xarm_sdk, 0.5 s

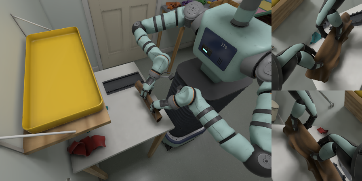R 436 -17 87, 10 11 -99, 92 36 14, 10, tips 14 27 104, 18 51 105, 3 48 104. L 434 77 87, 11 -11 -99, -93 35 -14, 6, tips 13 -28 105, 18 -51 106, 3 -42 106. Base. Camera 676 337 709, -26 -53 -80, -91 40 3
right.set_servo_cartesian([436.1, -17.3, 87.3, 172.0, -3.7, 111.9])
right.set_gripper_position(103)
right.move_thumb(13.6, 26.9, 103.7)
right.move_index(18.2, 50.7, 105.1)
right.move_middle(3.2, 47.8, 104.5)
left.set_servo_cartesian([434.5, 76.9, 86.8, -171.9, -4.0, -111.3])
left.set_gripper_position(62)
left.move_thumb(13.4, -27.7, 104.8)
left.move_index(17.6, -50.6, 105.6)
left.move_middle(3.1, -41.7, 105.7)
base.move(0.0, 0.0, 0.0)

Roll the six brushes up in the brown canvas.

right.set_servo_cartesian([435.9, -17.3, 87.5, 172.0, -3.8, 111.9])
right.set_gripper_position(0)
right.move_thumb(13.3, 29.3, 103.2)
right.move_index(17.9, 47.9, 104.4)
right.move_middle(3.2, 48.3, 104.4)
left.set_gripper_position(28)
left.move_thumb(13.2, -29.3, 104.5)
left.move_index(17.6, -48.9, 105.4)
left.move_middle(3.1, -41.7, 105.5)
base.move(-0.1, 0.0, 0.0)
